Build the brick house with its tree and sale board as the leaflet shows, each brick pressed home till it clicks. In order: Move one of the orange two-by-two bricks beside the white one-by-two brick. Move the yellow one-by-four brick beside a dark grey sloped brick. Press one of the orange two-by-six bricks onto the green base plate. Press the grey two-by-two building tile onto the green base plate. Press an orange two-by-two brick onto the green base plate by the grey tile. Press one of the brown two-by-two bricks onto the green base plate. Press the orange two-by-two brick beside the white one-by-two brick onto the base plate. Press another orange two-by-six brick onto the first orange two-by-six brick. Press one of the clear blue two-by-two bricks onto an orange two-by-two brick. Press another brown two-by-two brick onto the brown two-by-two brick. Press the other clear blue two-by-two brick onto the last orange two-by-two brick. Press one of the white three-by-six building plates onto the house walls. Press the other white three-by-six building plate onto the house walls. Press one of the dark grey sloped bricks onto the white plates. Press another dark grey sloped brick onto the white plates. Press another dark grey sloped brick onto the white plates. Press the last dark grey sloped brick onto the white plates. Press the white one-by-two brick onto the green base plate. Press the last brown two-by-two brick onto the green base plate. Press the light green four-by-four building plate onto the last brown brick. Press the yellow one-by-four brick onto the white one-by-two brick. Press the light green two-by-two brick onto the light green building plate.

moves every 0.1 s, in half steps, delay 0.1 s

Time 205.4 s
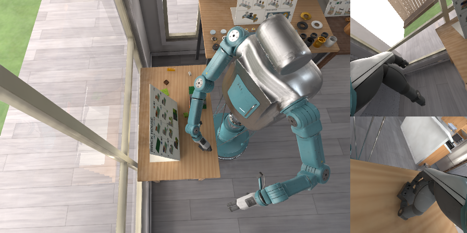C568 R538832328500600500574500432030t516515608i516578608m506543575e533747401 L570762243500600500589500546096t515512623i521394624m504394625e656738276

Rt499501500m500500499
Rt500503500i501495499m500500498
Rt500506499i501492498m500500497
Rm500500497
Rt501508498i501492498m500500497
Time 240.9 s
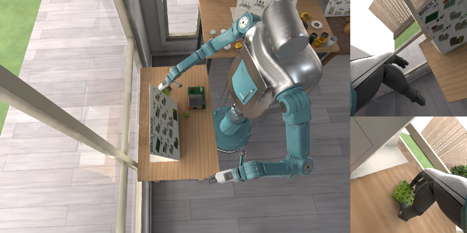C568 R467831434500600500407500464034t515512611i516577608m507544573e548753473 L549762271500600500596500527096t515512623i521394624m504394625e639738285

R506492500t501505500m500500497
R519482501500502500500t501506499i501496499m500500497
R536472503500506500500
R558468507500510500500t501507499i501495499m500500497
R579468508500514500500
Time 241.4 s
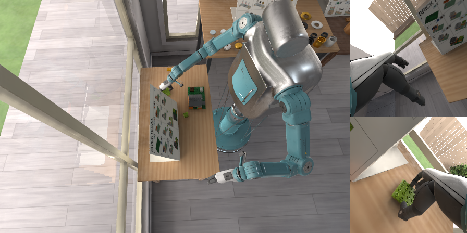C568 R471828434500600500406500466033t515513611i516578608m507544568e552755478 L549762271500600500596500527096t515512623i521394624m504394625e639738285

R595470508500516500500t501509499i501493498m500500497
R603474507500516500500
R608480510500516500500m500500497e585508539
R608484510500516500500
R606490509499516498500
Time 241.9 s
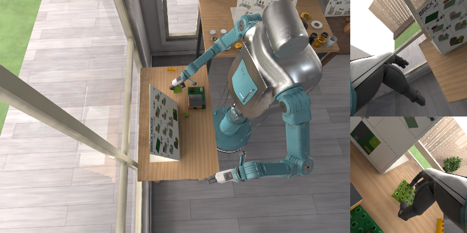C568 R496820436500600500402500479033t515513611i516578608m507544565e574759490 L549762271500600500596500527096t515512623i521394624m504394625e639738285

R600498508499516498500
R583506507501514498500
R564512506502512499500
R538514502500508500500
R519514501500506500500
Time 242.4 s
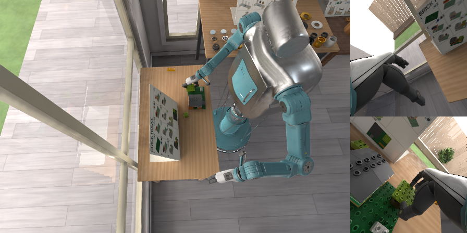C568 R519820438500600500400500492033t515513611i516578608m507544563e594759493 L549762271500600500596500527096t515512623i521394624m504394625e639738285

R506510500
hold
hold
hold
R502502499498500499500
R502506499495500497500
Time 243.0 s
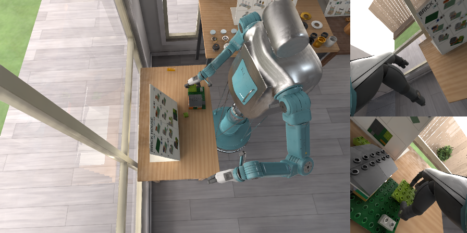C568 R522822439500600500400500495033t515513611i516578608m507544563e597760491 L549762271500600500596500527096t515512623i521394624m504394625e639738285

R500508500
R499508498
R500508500
R499508502
R501510502
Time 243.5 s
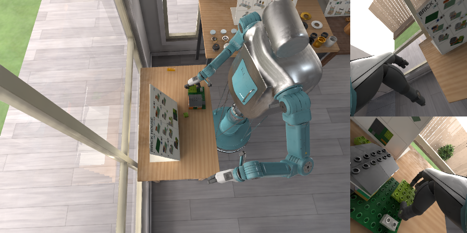C568 R522824438501600498400501495033t515513611i516578608m507544563e597760492 L549762271500600500596500527096t515512623i521394624m504394625e639738285

R502518501
R505520503
R507518502
R507518502
hold
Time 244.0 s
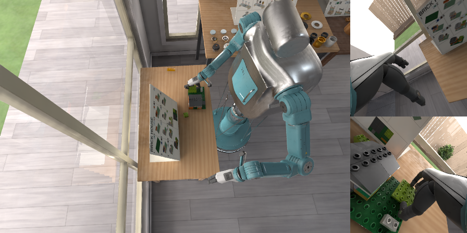C568 R522825438500600497400500495033t515513610i516578607m507544563e597760491 L549762271500600500596500527096t515512623i521394624m504394625e639738285

R505516503
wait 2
R502506501t500505500i500496500
R500498500t501500500i500499500
R498492501t500499501i500501501
R498486501500502500500t499498502i500502502
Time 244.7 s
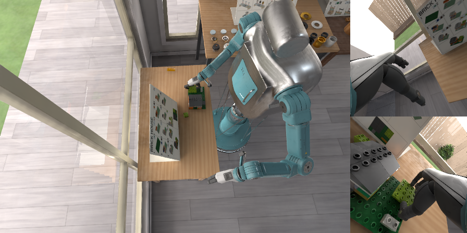C568 R522825438501600498400501495033t515513610i516579608m507544563e597760491 L549762271500600500596500527096t515512623i521394624m504394625e639738285

R492476508500512500500
R485474521500526500500t501504496i500497499m500500511e501506489
R467474540500544500500t502510495i501490499e500512477
R453478556502556499500t502513496i501488499e492516463
R442484569502564499500t501511498i500494499e482518455
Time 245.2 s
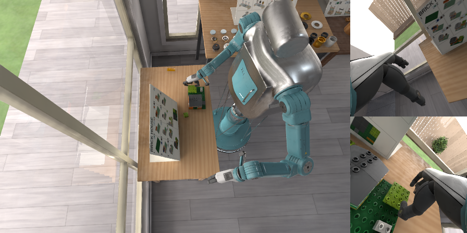C568 R518820443501600497401501513029t516516608i516576608m507543571e597761489 L549762271500600500596500527096t515512623i521394624m504394625e639738285

R436492577502568501500t500503499i500495499e469520453
R433496582502570501500e454518450
R433500582502570499500i500497500e441514450
R431504583502570499500t500502500e427508453
R433508582504570499500
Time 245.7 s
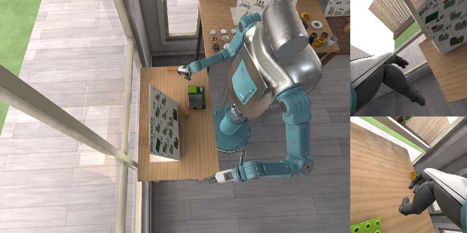C568 R502818463500600498427501568017t517523606i517567607m507544574e587765477 L549762271500600500596500527096t515512623i521394624m504394625e639738285

R434512580504570499500t500501500
R439516572502568499500t500501499i500497499m500500499e398478482
R450520561502560499500t501501500i500500501m499500500e404470491
R464520549502550501500i500499500e417470485
R478518527502536501500t501501500i500501500e443478482
